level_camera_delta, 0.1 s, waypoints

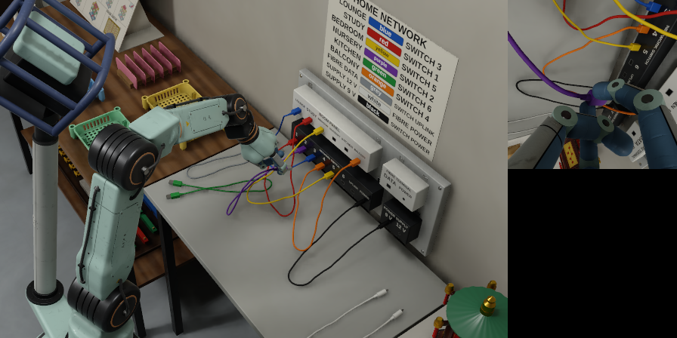R 69 1229 1263, 49 86 14, 83 -51 24, 20, tips 0 28 102, 13 1 144, -12 1 144. Base. Camera 1465, 0 70 72, 100 -1 0

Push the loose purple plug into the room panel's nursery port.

R521498521501485499498t500500500i477496486m523497487 B500500500
